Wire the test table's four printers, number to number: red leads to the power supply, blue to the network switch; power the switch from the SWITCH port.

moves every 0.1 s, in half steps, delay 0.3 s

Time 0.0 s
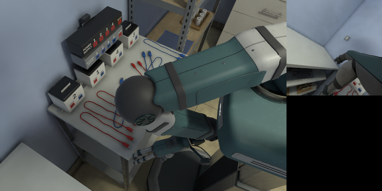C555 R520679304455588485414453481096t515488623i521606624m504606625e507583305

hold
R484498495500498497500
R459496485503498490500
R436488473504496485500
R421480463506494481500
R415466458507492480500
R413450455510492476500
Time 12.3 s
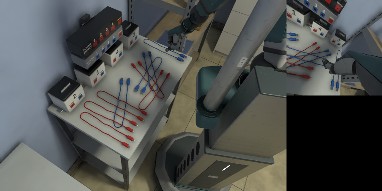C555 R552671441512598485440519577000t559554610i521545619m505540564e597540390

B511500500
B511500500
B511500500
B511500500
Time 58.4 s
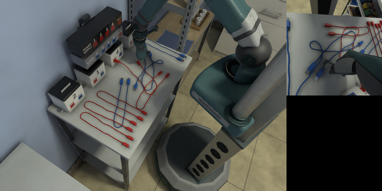C555 R511699457493579561507561421000t559554611i520545620m505540564e552568420

R498524514
R501518504t499500500
R500510500
R500504500
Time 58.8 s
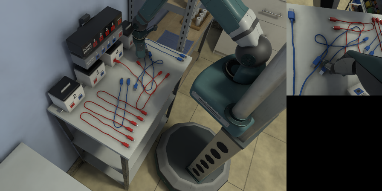C555 R510703463491578561507562422000t559554611i520545620m505540564e551572424

hold
hold
hold
hold
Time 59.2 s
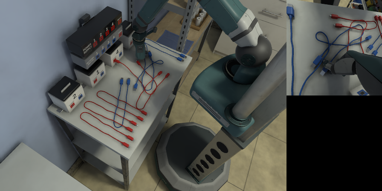C555 R510706464491578561507562422000t559554611i520545620m505540564e550574425

Rt483508501
hold
Rt484507500
Rt484506501i501499499
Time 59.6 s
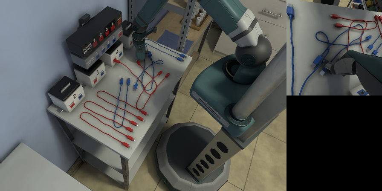C555 R510706464491578561507562422000t558554611i520545620m505540564e550574425

Rt484505501i501498498
Rt484504501i501496497
Rt485502502
Rt487501503i500497498
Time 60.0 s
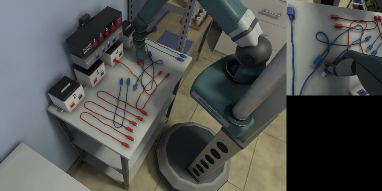C555 R510705464491578561507562422000t548556613i520547620m505540564e550574425

Rt488502502
hold
hold
R500492500
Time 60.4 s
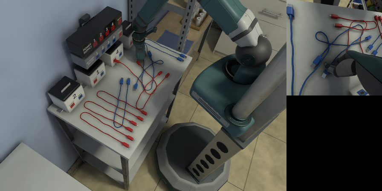C555 R510706464491578561507562422000t548552614i521545619m505540564e550574425

R500482497500498500500
R499464488500486500500
R500454480500476500500
R500462480500476500500
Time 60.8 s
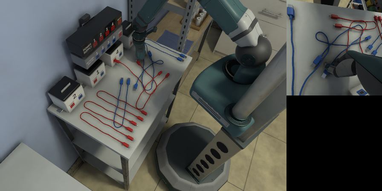C555 R510705464491578561507562422000t548552614i521544618m505540564e550574425

R499478486500484500500
R498492494500492500500
hold
hold
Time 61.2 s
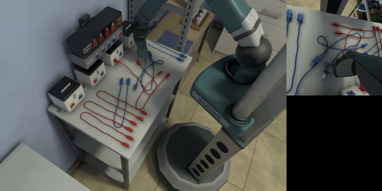C555 R509697460482578560518562424000t548552614i521544618m505540564e553567421

R496498491500488500500
R489496478501474502500
R477492458503454500500
R467492445503438500500
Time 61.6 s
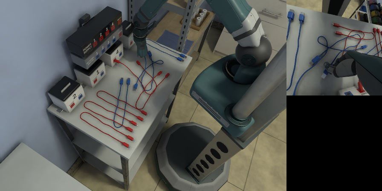C555 R509697459481578559520562425000t548552614i521544618m505540564e553566420

R459502451503434500500
R452512465503440500500
R451518484503454500500
R455518496503468500500
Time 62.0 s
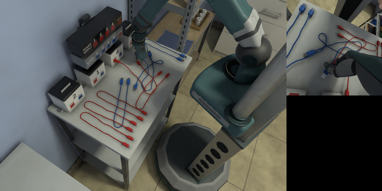C555 R503695450461577550545564437000t548552614i521544618m505540564e552564416

R462514505501482502500
R470508510
R481504509
R492502506
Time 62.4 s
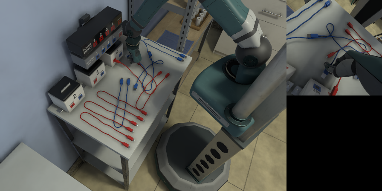C555 R493699446447576537561565455000t548552614i521544618m505540564e548568414

hold
hold
hold
R494500505
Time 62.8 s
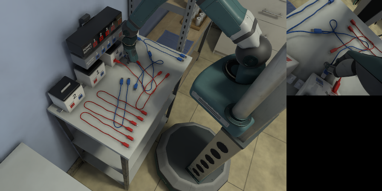C555 R489700448446576537562565456000t548552614i521544618m505540564e546571415

R488500507
R486500508
R488498507
R490498507
R489496508
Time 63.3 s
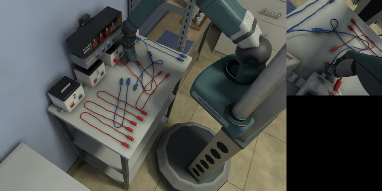C555 R488700449446576537562565456000t548552614i521544618m505540564e545572415

R487498509
R485500511500500500500
R485504511
R485502511
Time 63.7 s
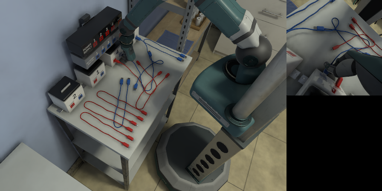C555 R486699450447576537562565455000t548553614i521545618m505540564e545573415

R483502510
R481504511
R479506513
R481506514
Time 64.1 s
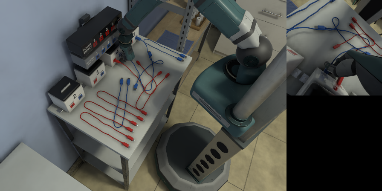C555 R485699451447577537562564455000t549554613i521546619m505540564e544574416

R481504514
R482502513
hold
R486504508
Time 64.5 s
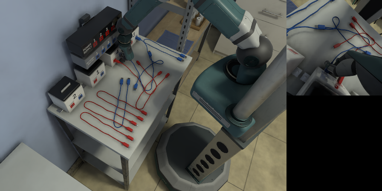C555 R484700451448577537562564455000t549556612i521547619m505540564e543575416

R492502506
R498500501
R500500500
hold
